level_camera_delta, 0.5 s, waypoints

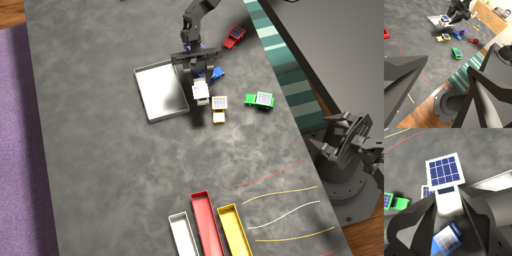R -35 1284 874, 9 78 -62, -99 -1 -14, 34. L 275 1173 648, -64 51 58, 60 -15 79, 66. Camera 2202, -4 87 49, 100 5 0

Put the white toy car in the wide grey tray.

R384526553490510503495 L500500500
